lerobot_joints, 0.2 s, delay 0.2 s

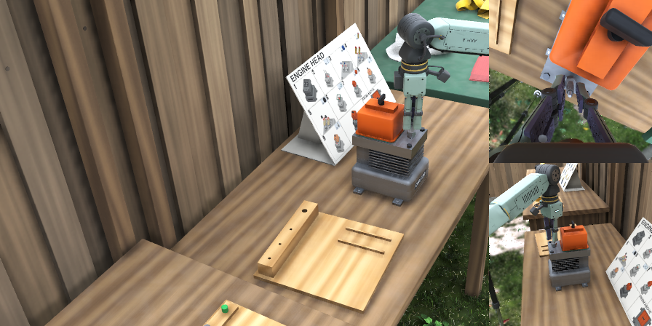R joints 60 102 -62 122 -64 106 -161, 578 21 217, 0 0 -100, 77 -64 0, 17. Torso joints 619. Base. Camera -441 1065 1088, 73 -39 -56, -53 -84 -11
{"j1.pos": 60.1, "j2.pos": 101.6, "j3.pos": -61.7, "j4.pos": 122.4, "j5.pos": -64.0, "j6.pos": 106.3, "j7.pos": -160.8, "grip.pos": 14, "t1.pos": 618.5, "forward.pos": 0.0, "left.pos": 0.0, "turn_left.pos": 0.0}

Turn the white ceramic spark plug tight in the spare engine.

{"j1.pos": 60.1, "j2.pos": 101.6, "j3.pos": -61.7, "j4.pos": 122.4, "j5.pos": -64.0, "j6.pos": 106.3, "j7.pos": -160.9, "grip.pos": 0, "t1.pos": 618.6, "forward.pos": 0.0, "left.pos": 0.0, "turn_left.pos": 0.0}
